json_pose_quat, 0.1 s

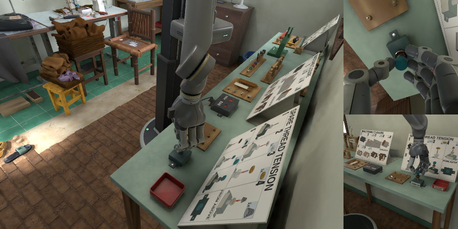R 493 -417 101, 0 0 -100, 98 -19 0, 22, tips 0 -23 176, 30 17 177, 0 23 178, -30 18 177. Camera 825 -748 603, -59 48 -65, 58 81 8
{"arm": {"position": [0.493, -0.417, 0.101], "rotation": [0.000, 0.770, 0.637, -0.002], "gripper": 0.022, "thumb": [0.000, -0.023, 0.176], "index": [0.030, 0.017, 0.177], "middle": [0.000, 0.023, 0.178], "ring": [-0.030, 0.018, 0.177]}}

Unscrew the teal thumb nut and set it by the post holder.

{"arm": {"position": [0.494, -0.416, 0.101], "rotation": [0.001, 0.600, 0.800, -0.002], "gripper": 0.007, "thumb": [0.000, -0.016, 0.174], "index": [0.030, 0.016, 0.176], "middle": [0.000, 0.015, 0.176]}}
